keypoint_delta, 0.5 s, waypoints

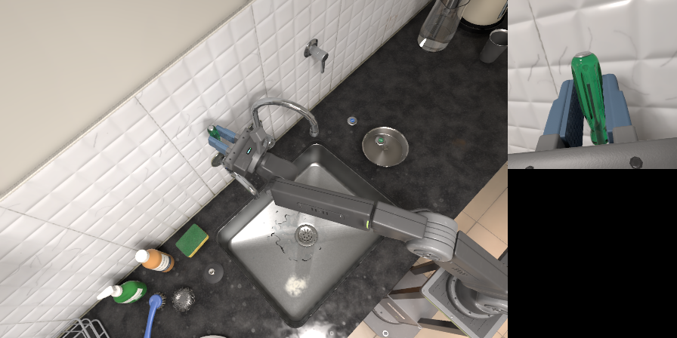R -181 657 367, -84 -25 48, 50 0 87, 21. Camera 1914, -13 91 39, 99 14 0

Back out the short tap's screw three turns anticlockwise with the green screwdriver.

R457501455587499610581499559
